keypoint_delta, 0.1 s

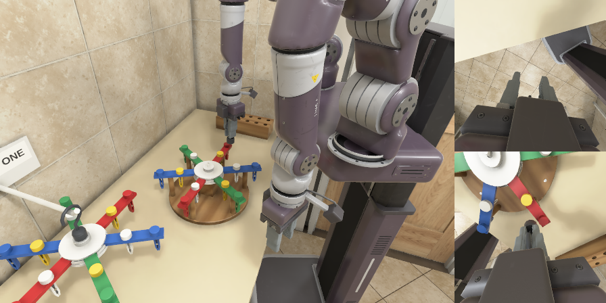R 15 479 821, 1 100 0, -64 0 77, 11. L 119 479 373, 1 100 1, 72 -1 70, 38. Base. Camera 1465, 0 56 83, 100 -1 0

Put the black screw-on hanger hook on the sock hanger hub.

R496498492495501509505501490 L501500501500499499500499499 B500500500
